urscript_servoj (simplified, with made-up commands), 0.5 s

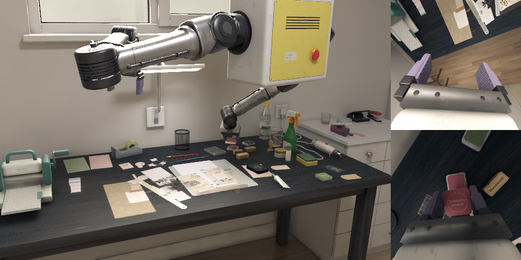R joints 51 29 -94 65 28 -66 -64, 567 -305 75, 34 -45 -83, -80 -60 0, 55. L joints -18 77 22 137 -99 97 -6, 319 408 442, 9 0 -100, -74 -67 -7, 94. Torso joints 525. Base. Camera -870 953 670, 78 -56 -28, -58 -82 1
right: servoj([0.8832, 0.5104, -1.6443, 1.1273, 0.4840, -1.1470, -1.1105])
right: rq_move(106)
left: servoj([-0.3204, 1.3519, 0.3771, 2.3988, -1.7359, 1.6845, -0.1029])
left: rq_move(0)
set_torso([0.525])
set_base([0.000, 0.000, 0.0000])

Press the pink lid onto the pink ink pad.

right: servoj([0.8749, 0.4806, -1.6372, 0.9996, 0.5013, -1.0611, -1.1624])
right: rq_move(133)
set_base([0.000, 0.000, -0.0002])
